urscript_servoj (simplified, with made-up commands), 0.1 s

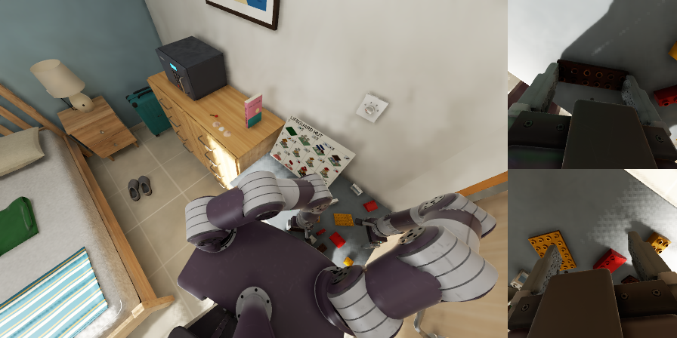R joints 30 47 48 72 2 14 40, 379 -372 79, -1 1 -100, -95 -31 0, 94. L joints -50 61 42 69 -1 8 69, 294 -86 19, 0 0 -100, 32 -95 0, 89. Torso joints 816. Base. Camera 5 27 937, 48 23 -85, 43 -90 0
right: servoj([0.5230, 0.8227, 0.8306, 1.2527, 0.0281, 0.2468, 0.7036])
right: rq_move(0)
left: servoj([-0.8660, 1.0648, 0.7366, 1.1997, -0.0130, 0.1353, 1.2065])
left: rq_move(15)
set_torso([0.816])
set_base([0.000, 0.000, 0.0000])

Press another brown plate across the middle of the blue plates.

left: servoj([-0.8576, 1.0293, 0.7475, 1.2282, 0.0025, 0.1242, 1.2002])
left: rq_move(44)
set_base([0.000, 0.000, 0.0001])
